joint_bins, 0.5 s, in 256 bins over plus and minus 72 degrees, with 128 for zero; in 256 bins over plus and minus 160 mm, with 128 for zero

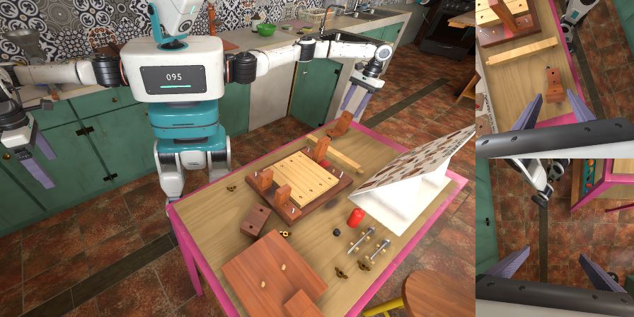R joints 105 85 -90 121 -81 102 -77, 341 -390 175, 0 0 -100, 92 40 0, 128. L joints 85 122 -84 54 101 -102 45, 17 744 135, 9 -21 -97, -93 -38 0, 64. Torso joints 383. Base. Camera 882 137 678, -73 8 -68, 9 100 1

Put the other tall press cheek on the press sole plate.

128 128 128 128 128 128 128 255 134 128 118 128 128 134 127 128 128 128 128 128
